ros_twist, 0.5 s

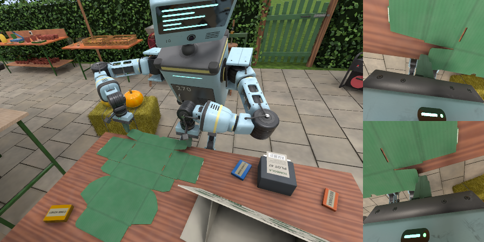R 420 -290 39, 0 -1 -100, 5 -100 1, 0. L 402 92 37, -1 0 -100, 5 -100 0, 0. Base. Camera 941 347 657, -70 -37 -62, -41 91 -9

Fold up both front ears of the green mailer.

right_twist: {linear: {x: 0.001, y: -0.019, z: -0.033}, angular: {x: 0.00, y: 0.00, z: 0.00}}
right_gripper: {position: 0.000}
left_twist: {linear: {x: -0.001, y: 0.019, z: -0.033}, angular: {x: 0.00, y: 0.00, z: 0.00}}
left_gripper: {position: 0.000}
cmd_vel: {linear: {x: 0.000, y: 0.000}, angular: {z: 0.000}}
